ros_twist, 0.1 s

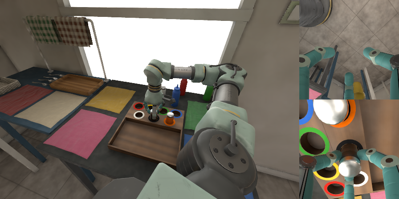R 321 -464 71, 0 1 -100, 43 90 0, 32, tips 0 -23 146, 22 12 146, -21 12 146. L 419 300 199, 0 0 -100, 0 100 0, 58, tips 0 37 146, 32 -19 147, -32 -19 147. Base. Head -55 38. Camera 74 -72 525, 45 -65 -62, -82 -57 0

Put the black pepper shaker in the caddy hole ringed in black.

right_twist: {linear: {x: 0.000, y: 0.000, z: 0.000}, angular: {x: 0.00, y: 0.00, z: 0.00}}
right_gripper: {position: 0.035}
right_thumb: {thumb_x: 0.000, thumb_y: -0.046, thumb_z: 0.010}
right_index: {index_x: 0.060, index_y: 0.032, index_z: 0.010}
right_middle: {middle_x: -0.049, middle_y: 0.025, middle_z: 0.016}
left_twist: {linear: {x: 0.000, y: 0.000, z: 0.000}, angular: {x: 0.00, y: 0.00, z: 0.00}}
left_gripper: {position: 0.058}
left_thumb: {thumb_x: 0.000, thumb_y: 0.000, thumb_z: 0.000}
left_index: {index_x: 0.000, index_y: 0.000, index_z: 0.000}
left_middle: {middle_x: 0.000, middle_y: 0.000, middle_z: 0.000}
cmd_vel: {linear: {x: 0.000, y: 0.000}, angular: {z: 0.00}}
head: {pan: 0.00, tilt: 0.00}
